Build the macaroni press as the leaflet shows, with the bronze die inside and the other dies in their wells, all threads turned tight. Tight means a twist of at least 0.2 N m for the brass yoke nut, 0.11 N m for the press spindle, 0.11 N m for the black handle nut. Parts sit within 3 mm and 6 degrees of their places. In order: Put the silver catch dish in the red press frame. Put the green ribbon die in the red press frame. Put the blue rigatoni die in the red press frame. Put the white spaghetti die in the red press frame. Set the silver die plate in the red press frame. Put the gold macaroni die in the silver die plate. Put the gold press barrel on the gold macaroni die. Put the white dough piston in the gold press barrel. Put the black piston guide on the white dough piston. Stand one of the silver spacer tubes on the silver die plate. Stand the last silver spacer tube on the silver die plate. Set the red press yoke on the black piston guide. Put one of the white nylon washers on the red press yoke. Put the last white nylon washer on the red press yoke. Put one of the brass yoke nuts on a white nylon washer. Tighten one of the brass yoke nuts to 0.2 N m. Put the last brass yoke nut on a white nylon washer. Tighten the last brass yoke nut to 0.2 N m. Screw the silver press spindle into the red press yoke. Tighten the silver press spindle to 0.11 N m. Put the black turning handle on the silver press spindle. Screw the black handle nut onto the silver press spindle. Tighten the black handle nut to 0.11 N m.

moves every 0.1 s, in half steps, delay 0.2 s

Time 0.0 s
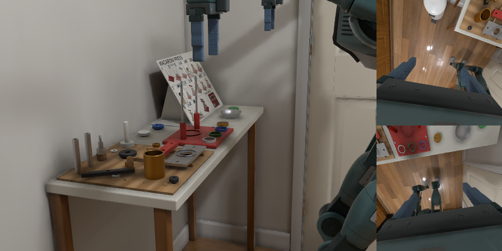C515 R573514643500600500528500596110e642445671 L512518463501600499527500596110e552468526

hold
R500506500 L500506500
R500518500e500518500 L500518500e500518500
R500534500e500536500 L500534500e500536500
R500546500e500544500 L500546500e500544500
R500550500e498544501 L500550500e498546501
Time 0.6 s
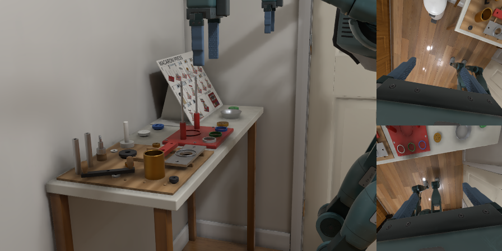C515 R573519643500600500528500596110e641450671 L512522463501600500527500596110e552472527

R500548500e498544501 L500548500e498544501
R500540500e500540500 L498540501e500540500
R500534500e502538499 L500534500e500538500
R500526500e504536498 L500526500e502534499
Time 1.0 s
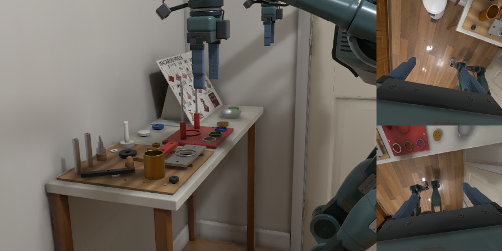C515 R573529643500600500528500596110e641459671 L512533463501600500527500596110e552482527

Re502520499
hold
hold
hold
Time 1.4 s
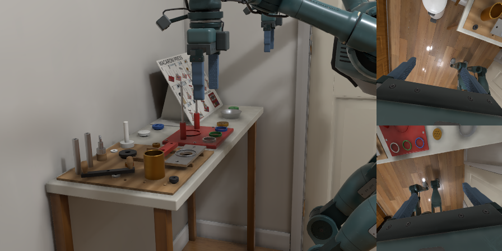C515 R573532643500600500528500596110e642464671 L512536463501600499527500596110e552486526

hold
B501500500
B507500499
B519500497
B531499495
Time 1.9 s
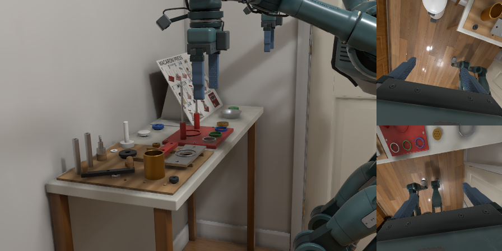C515 R573532643500600500528500596110e641464671 L512536463500600500527500596110e551486527

B542499494
B551499492
B557499491
B561498491
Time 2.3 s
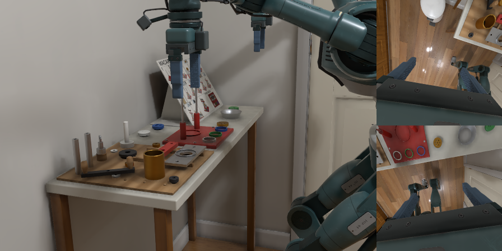C515 R560532649500600500529500596110e626464677 L496536470500600500529500596110e533486534

B563498491
B561498491
B557499491
B551499492
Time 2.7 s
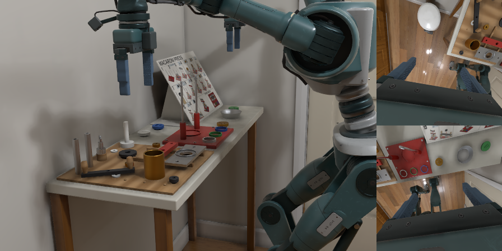C515 R536532660500600500532500595110e603464686 L467536483501600499531500595110e506486546

B544499493
B534499495
B522500497
B509500499
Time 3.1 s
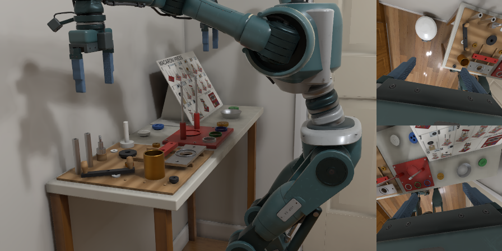C515 R518532669500600500534500594110e587464693 L444536494501600499534500594110e487486555

hold
hold
hold
hold
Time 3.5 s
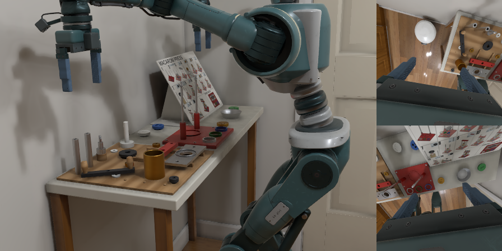C515 R515532670500600500535500594110e585464693 L441536495501600499534500594110e485486556

hold
hold
E505503
E521511
E541522
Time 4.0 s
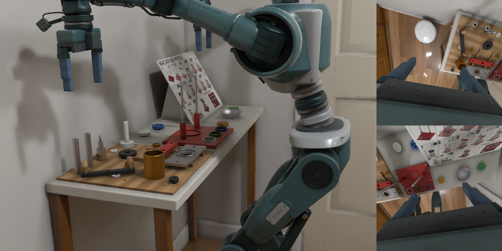C515 R515532670500600500535500594110e585464693 L441536495501600499534500594110e485486556

E549526
E538520
hold
hold
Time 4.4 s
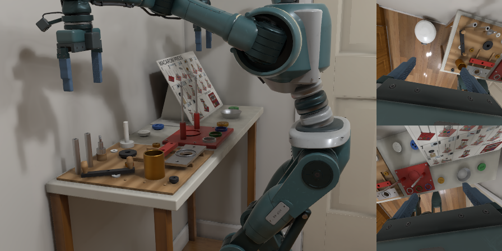C515 R515532670500600500535500594110e585464693 L440536495501600499534500594110e485486556

hold
hold
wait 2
R507510506500502500500e503514514
R513526512500504500500e508530529
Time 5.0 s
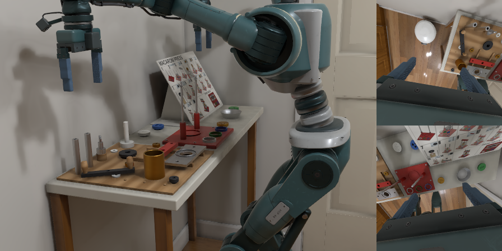C515 R515532670500600500535500594110e585464693 L440536495501600499534500594110e485486556

R524548525500506500500e519538534
R533566537500510500500
R541578542500512500500
R544584546500512500500
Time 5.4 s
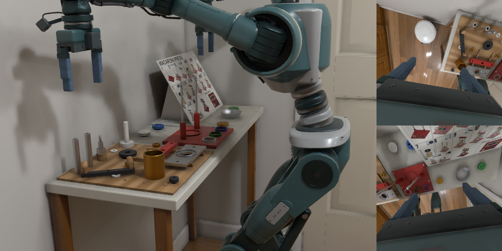C515 R519540675500600500538500592110e589471700 L440536495501600499534500594110e485486556

R544586546500514500500
R544588546500514500500
R542588544503512501500
R542590544503514501500
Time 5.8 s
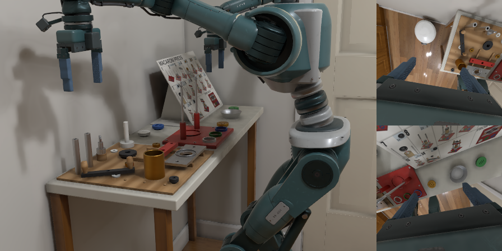C515 R529559685500600500548500588110e598484707 L441536495501600500534500594110e485486556

R541590542500514500500
R539590543500512500500
R533588539502512499500
R529578532502512499500
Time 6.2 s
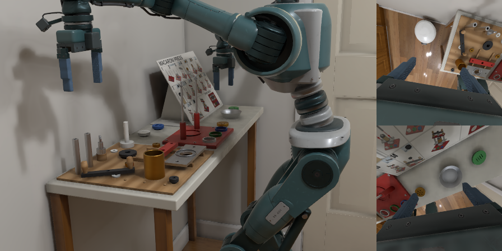C515 R538580694500600500556500583110e607499711 L441536495501600500534500594110e485486556

R520558520500508500500
R509534512500504500500
R504518505
hold
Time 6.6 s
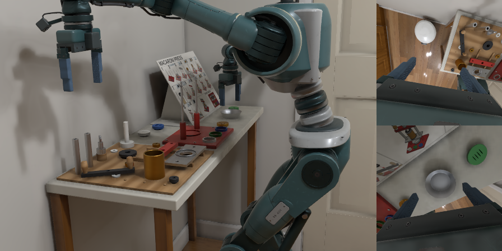C515 R543595700500600500562500579110e609506712 L441536495501600499534500594110e485486556

hold
hold
hold
R500506500
R501516497e496516501
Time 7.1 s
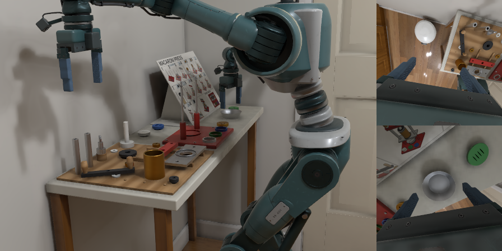C515 R543596700500600500562500578110e609507712 L440536495501600499534500594110e485486556

R501530496e495520504
R499538498e487516505
R501534497500502500500e482504504
R499524498500500500460
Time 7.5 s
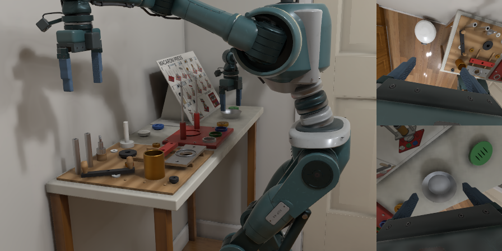C515 R544601700500600500562500578110e608510713 L440536495501600499534500594110e485486556

R497512499500500500460
R500504500500500500460
R500500500500500500460
R500500500500500500490
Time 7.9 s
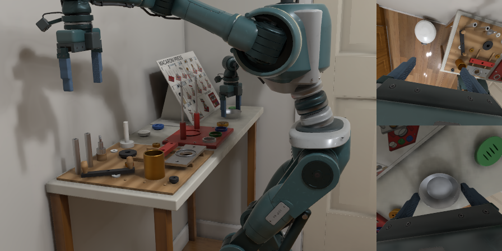C515 R544606700501600500563499578093e605509713 L440536495501600499534500594110e485486556

R500500500500500500490
R500500500500500500490
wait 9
R500492500
R499482498
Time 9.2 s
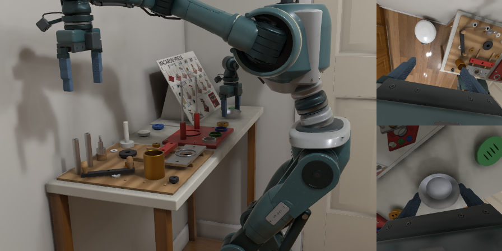C515 R544606700500600501563499578091e604509713 L440536495501600499534500594110e485486556

R494474483500502500500
R486468462500504500500
R480462439500506500500
R477458421500508500500
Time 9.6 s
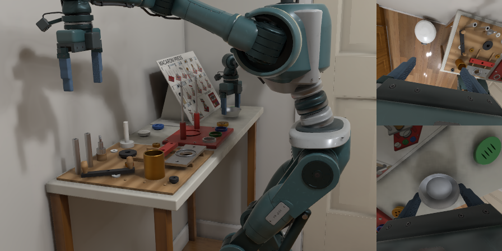C515 R543601697500600501564499577091e604507713 L441536495501600499534500594110e485486556

R479460408498510501500
R481462401498510501500
R482466400498508501500
R484468397497508499500
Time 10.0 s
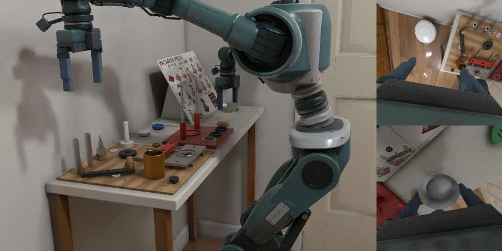C515 R538593682500600501568499574091e594499713 L440536495501600499534500594110e485486556

R482470400499510498500
R480472399500510500500
R474472401498510501500e401472451
R463472405498510501500e407478445
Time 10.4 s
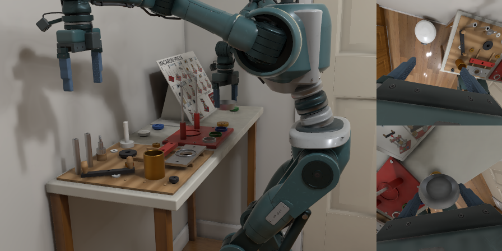C515 R534585657501600501573499568091e566486704 L440536495501600499534500594110e485486556

R446476416498510501500e415492448
R429478424498508501500e427544476
R435488451498506501500e451570501
R467498485498504501500e481544507
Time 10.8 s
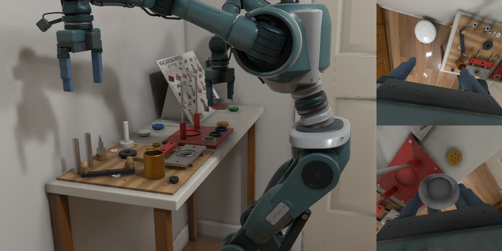C515 R524579637500600501578499563091e547487694 L440536495501600499534500594110e485486556

hold
R498498501
hold
hold
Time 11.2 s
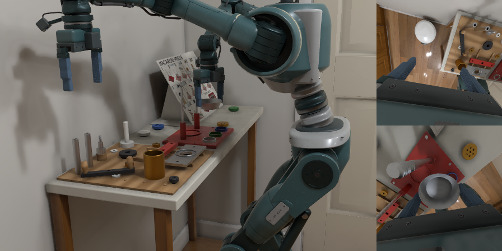C515 R518579632500600500580500561091e544492695 L441536495501600499534500594110e485486556

R504490501
R512476498
R522454496
R530436493
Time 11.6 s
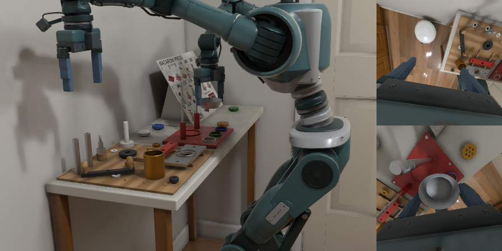C515 R519576632500600500580500561091e546491695 L440536495501600499534500594110e485486556

R536422493e539464509
R540414494500500500500e547464511
R538420494e545466507
R533430496e539470503
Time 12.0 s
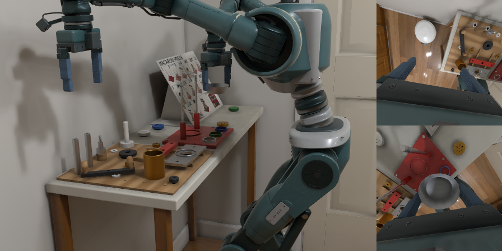C515 R526559631499600500580501561091e554482697 L440536495501600499534500594110e485486556

R522450496e529480502
R514470497500500500500e515488501
R506488500
R502496499
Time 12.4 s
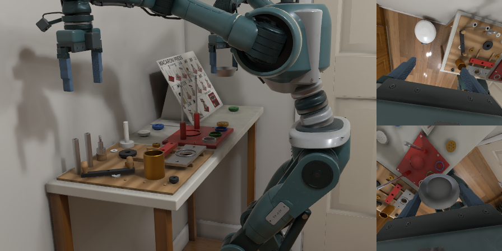C515 R532548630499600500579501561091e561478697 L441536495501600499534500594110e485486556

hold
hold
hold
B499504500
B499510500
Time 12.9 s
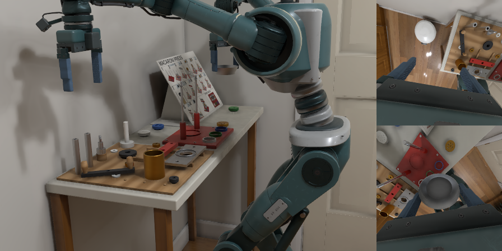C515 R532547630499600500579501561091e561477697 L440536495501600499534500594110e485486556

B500517500
B501523500
B500528500
B500531499
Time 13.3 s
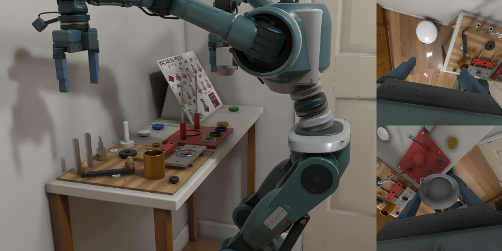C515 R530547623499600500579501561091e559477691 L438536489501600499534500594110e483486549

B500533499
B500532500
B500531500
B500528500
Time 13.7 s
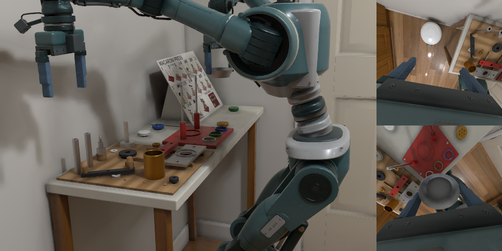C515 R525547610499600500580501561091e554477678 L433536476501600499534500594110e478486536

B500523500
B500517500
B500510499
hold
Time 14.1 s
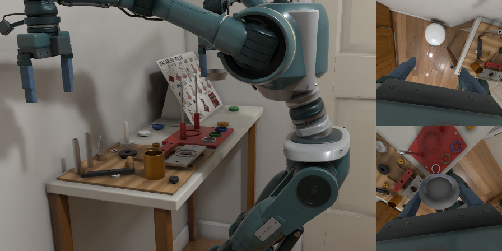C515 R521547600499600500580501561091e551477668 L429536465501600500534500594110e474486526

hold
hold
hold
hold
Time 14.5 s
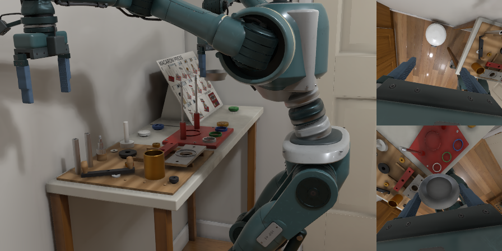C515 R521547600499600500580501560091e551477667 L429536465501600499534500594110e474486526

hold
R499500503
R498502511
R495508525
R488518547
